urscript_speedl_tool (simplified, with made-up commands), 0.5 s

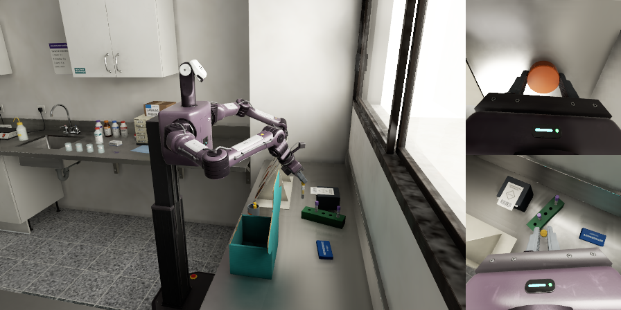R 295 607 1334, 57 80 17, 29 0 -96, 14. L 296 819 2051, 0 100 0, 29 0 96, 61. Base. Camera 837, -1 34 94, 100 3 0

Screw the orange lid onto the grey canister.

right: speedl(in_tool([-0.171, -0.062, -0.149, 0.38, 0.00, -0.51]), a=5)
right: rq_move(255)
left: speedl(in_tool([0.000, 0.000, 0.000, 0.00, 0.00, 0.00]), a=5)
left: rq_move(135)
set_base([0.000, 0.000, 0.000])
